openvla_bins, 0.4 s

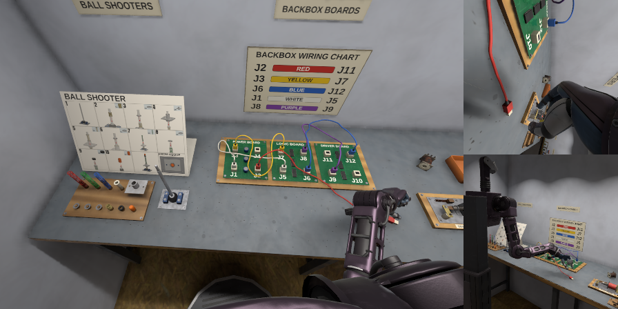R 513 172 647, 70 65 29, 45 -72 53, 16, tips 12 19 104, 13 60 106, 5 36 62, -8 34 56, -18 33 50. Base. Camera 1526, 0 -59 -81

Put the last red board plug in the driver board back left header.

130 138 142 128 130 130 51 128 128 128 128 128 128 128 128 128 128 128 128 128 128 128 128 128 128
